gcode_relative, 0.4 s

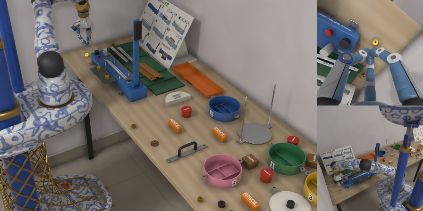R 401 455 108, 0 -1 -100, -1 100 -1, 0, tips 0 -7 147, 7 4 147, -6 4 148. Base. Camera -397 -1643 1245, 42 70 -58, 86 -51 0

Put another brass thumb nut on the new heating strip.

G91 G1 X-6.6 Y9.3 Z-52.5 A0.0 B-0.1 C-29.5 S0.0
